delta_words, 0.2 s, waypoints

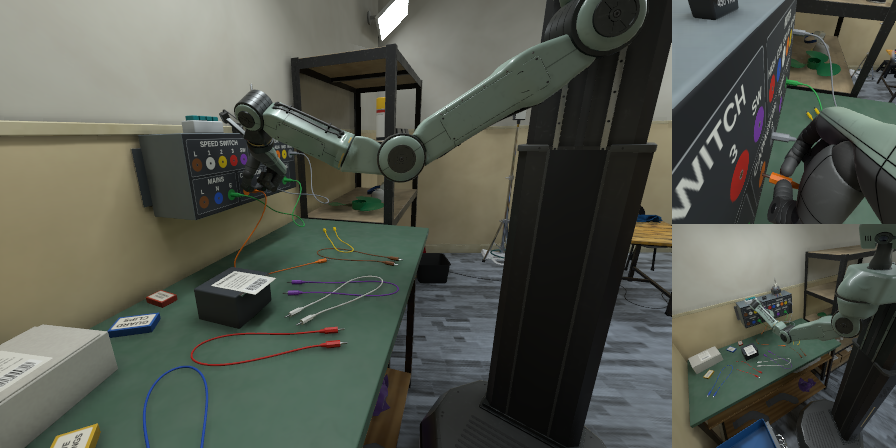R -243 149 864, -47 87 12, 50 16 85, 0, tips 22 42 129, 25 67 131, 9 54 76, -14 52 67. Base. Camera 1173, -1 28 96, 100 3 0

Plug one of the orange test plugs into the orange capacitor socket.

R down 1 away 2t502512494i502488493m500500501r500500501 B500500500
